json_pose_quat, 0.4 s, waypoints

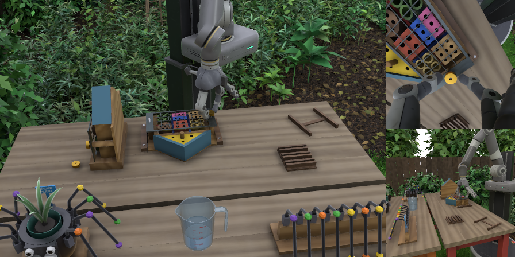R 303 -257 107, 0 0 -100, -24 97 0, 35, tips 0 -30 176, 30 125 157, 0 28 178, -30 124 157. Base. Camera 1219 -1091 863, -64 53 -56, 65 76 -4
{"arm": {"position": [0.303, -0.257, 0.107], "rotation": [0.001, 0.118, -0.993, 0.000], "gripper": 0.035, "thumb": [0.000, -0.030, 0.176], "index": [0.030, 0.125, 0.157], "middle": [0.000, 0.028, 0.178], "ring": [-0.030, 0.124, 0.157]}, "base": [0.000, 0.000, 0.000]}

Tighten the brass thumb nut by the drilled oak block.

{"arm": {"rotation": [0.001, 0.114, -0.994, 0.000], "gripper": 0.023, "thumb": [0.000, -0.025, 0.176], "index": [0.030, 0.124, 0.158], "middle": [0.000, 0.021, 0.178], "ring": [-0.030, 0.124, 0.158]}}
